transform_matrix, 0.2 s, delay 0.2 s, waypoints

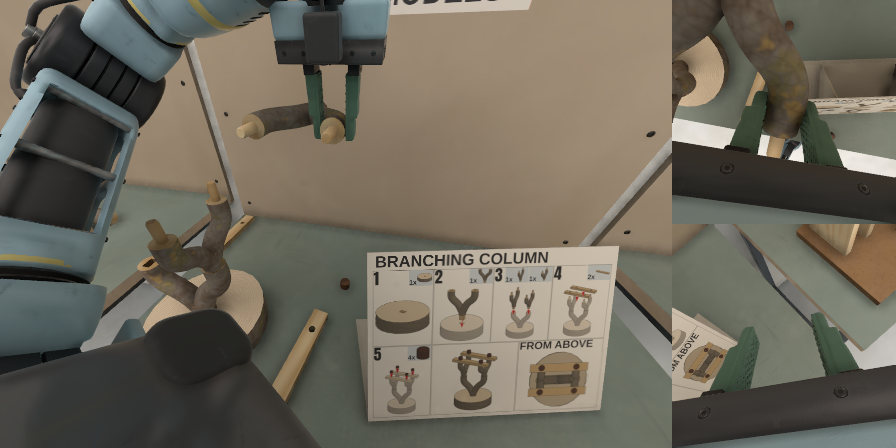R 543 -375 324, 69 -3 -73, -5 -100 -1, 50. L 446 265 441, 12 7 -99, 48 -88 0, 31. Base. Head 41 36. Camera 209 57 514, 61 53 -59, 66 -75 0
right matrix: 0.725 -0.048 0.688 0.543 -0.039 -0.999 -0.029 -0.375 0.688 -0.006 -0.726 0.324; gripper: 0.050
left matrix: 0.869 0.479 0.121 0.446 0.474 -0.878 0.070 0.265 0.139 -0.003 -0.990 0.441; gripper: 0.031
base: 0.000 0.000 0.000
head: 0.716 0.629

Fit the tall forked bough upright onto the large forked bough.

right matrix: 0.728 -0.055 0.683 0.542 -0.047 -0.998 -0.031 -0.374 0.684 -0.010 -0.730 0.324; gripper: 0.051
left matrix: 0.868 0.481 0.121 0.445 0.477 -0.877 0.065 0.265 0.137 0.001 -0.991 0.441; gripper: 0.001
base: -0.060 0.065 -0.001
head: 0.704 0.631
